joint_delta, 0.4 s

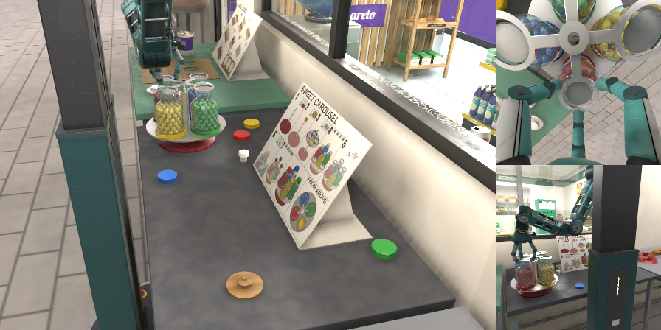R joints -101 22 91 -42 -106 -108, 75 420 212, 1 -1 -100, -97 -24 -1, 59, tips 0 -37 152, 33 19 152, -33 19 152. Torso joints 823. Base. Camera 66 -1091 706, 17 86 -49, 98 -19 1

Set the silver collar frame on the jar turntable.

R500492464506532529485t500521493i470486488m529488489 B500500500
